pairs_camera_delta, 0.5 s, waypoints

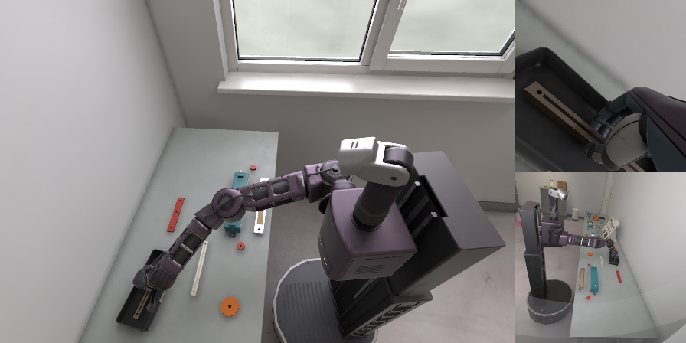R -353 381 891, 2 61 79, -96 -21 19, 12, tips 12 27 104, 20 51 105, 6 51 105, -9 36 47, -18 35 43. Base. Camera 942, -4 -62 -78

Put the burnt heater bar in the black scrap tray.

position x=+0 y=+4 z=+4 rotation rx=-0.1 ry=-0.1 rz=+0.1 grip=+9 thumb thumb_x=+0 thumb_y=-5 thumb_z=+0 index index_x=+0 index_y=+6 index_z=+0 middle middle_x=+0 middle_y=+6 middle_z=+0 ring ring_x=+0 ring_y=-1 ring_z=+1 little little_x=+1 little_y=-1 little_z=+1 | base forward=+0 left=+0 turn_left=+0.0
